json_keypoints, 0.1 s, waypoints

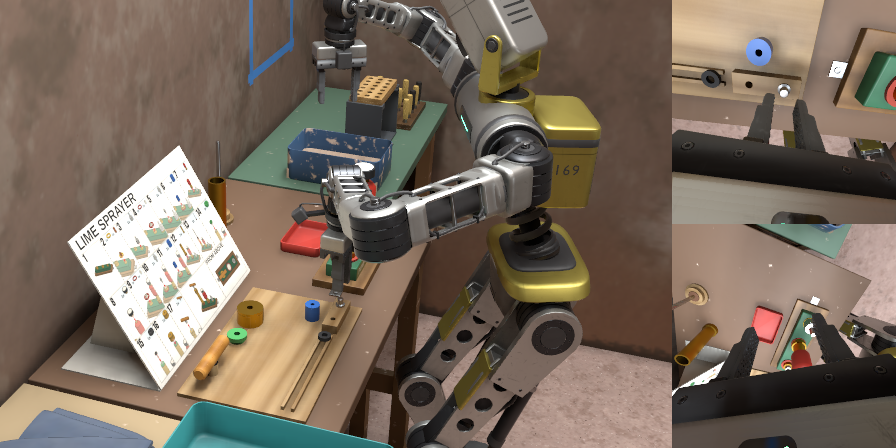R 334 -335 292, 0 0 -100, -97 -23 0, 64. L 338 99 82, 0 0 -100, -42 -91 0, 23. Base. Camera 444 1630 1021, -5 -88 -47, -100 4 4
{"right": {"points": [334.1, -335.0, 412.2, 374.8, -325.2, 292.3, 293.5, -344.6, 292.2]}, "left": {"points": [337.9, 98.8, 201.8, 328.8, 79.0, 81.8, 346.9, 118.4, 81.7]}, "base": [0.0, 0.0, 0.000]}

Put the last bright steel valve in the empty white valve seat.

{"right": {"points": [334.2, -335.0, 412.1, 374.7, -324.9, 292.1, 293.5, -344.7, 292.1]}, "left": {"points": [337.9, 98.1, 176.1, 329.0, 78.8, 56.1, 347.1, 118.2, 56.2]}, "base": [-0.1, 0.0, 0.000]}
